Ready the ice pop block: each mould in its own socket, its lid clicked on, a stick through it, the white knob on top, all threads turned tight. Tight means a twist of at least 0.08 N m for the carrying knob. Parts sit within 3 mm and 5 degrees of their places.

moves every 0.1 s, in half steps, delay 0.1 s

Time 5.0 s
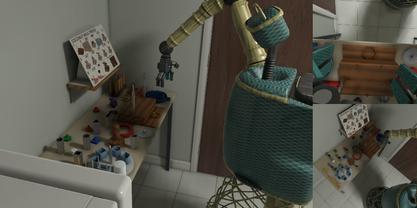C528 R519692690500600500451500413112e602551661

hold
R501500502
R504500502 B500500502
R504500502 B500500504
R504498502500502500500 B500500507
R508498504 B500500509
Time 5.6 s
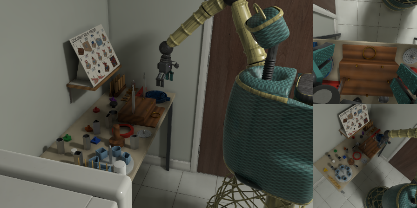C528 R518692690500600500452500412112e602551661

R513500508500502500500 B500500510
R516500513500504500500 B500500512
R521500517500504500500 B500500514
R522500519500504500500 B500500515
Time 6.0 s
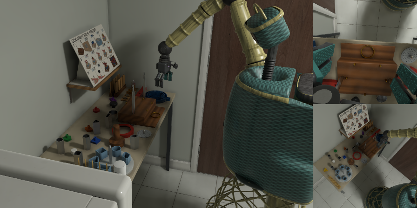C528 R517692689500600499453499412112e600551661

R525500519500506500500 B500500517
R528498524502506499500 B500500518
R532498526502506499500 B500500520
R535500527500508500500 B500500520
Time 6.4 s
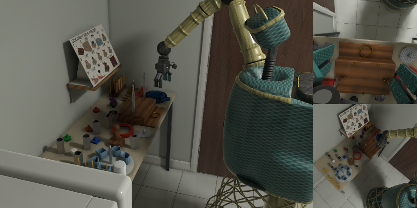C528 R515692687500600500454500411112e598550660

R537500530500508500500 B500500521
R540498534500508500500 B500500522
R540498534500508500500 B500500523
R541500532500508500500 B500500524
